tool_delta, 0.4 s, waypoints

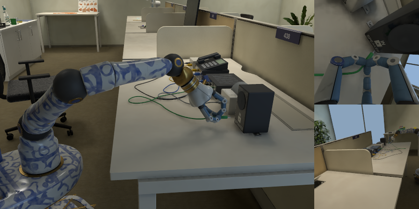R 221 400 879, 68 74 1, 37 -33 -87, 1, tips 0 -10 133, 5 3 130, -8 6 134. Base. Camera 1195, 0 37 93, 100 0 0

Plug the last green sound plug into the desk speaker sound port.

R507505518499500501499t500511492i489494492m514490487 B500500500
